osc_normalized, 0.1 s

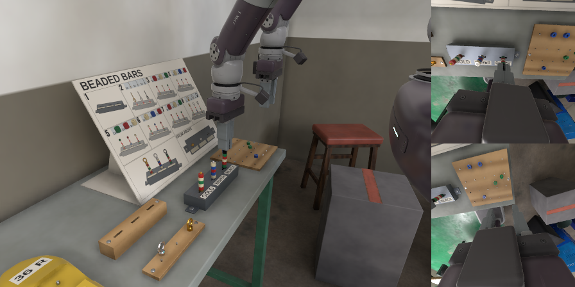R 453 -276 160, 0 0 -100, -1 -100 0, 40. L 488 -63 97, 1 0 -100, -14 -99 0, 3. Base. Camera 206 539 389, 42 -82 -40, -89 -46 1

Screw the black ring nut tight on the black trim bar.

[0.000, 0.000, 0.000, 0.000, 0.000, 0.000, 0.15, 0.000, 0.000, 0.000, 0.009, -0.001, -0.326, 1.00, 0.000, 0.000, 0.000]
